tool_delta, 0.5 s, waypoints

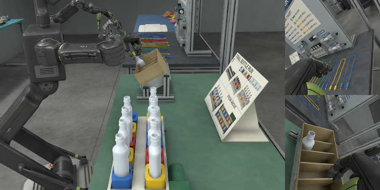R -45 412 1512, 38 93 -1, 48 -19 86, 32, tips 15 23 124, 24 70 125, 6 70 125, -10 40 66, -21 40 59. L -242 318 1934, 26 95 17, -79 31 -52, 96, tips 15 12 123, 21 -106 124, 4 -106 125, -13 -107 122, -28 -104 102. Base. Camera 654, -1 39 92, 100 2 0

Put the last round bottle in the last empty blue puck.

R611630509493486500501t500500500i500500500m500500500l500500500 L500500500500500500500 B500500500
